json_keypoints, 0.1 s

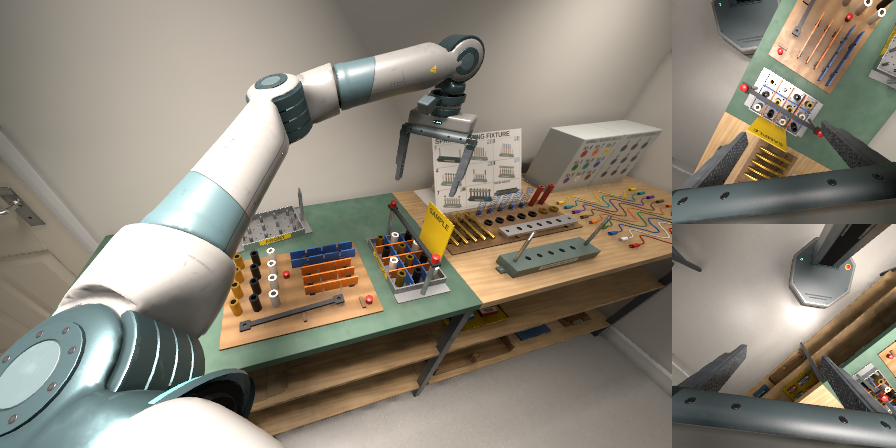R 444 -276 329, 0 0 -100, 0 100 0, 128. L 695 189 295, 0 0 -100, 0 100 0, 128. Base. Head 36 39. Camera 125 50 602, 63 46 -63, 59 -81 0
{"right": {"points": [444.0, -276.3, 449.0, 443.7, -350.1, 328.9, 443.8, -202.1, 329.1]}, "left": {"points": [695.6, 189.1, 414.6, 695.3, 263.3, 294.7, 695.5, 115.3, 294.5]}, "base": [0.0, 0.0, 0.000], "head": [0.630, 0.681]}

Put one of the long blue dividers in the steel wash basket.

{"right": {"points": [444.0, -276.3, 448.9, 443.9, -350.2, 328.9, 443.9, -202.2, 329.0]}, "left": {"points": [695.6, 189.1, 414.5, 695.4, 263.2, 294.6, 695.6, 115.2, 294.5]}, "head": [0.644, 0.679]}
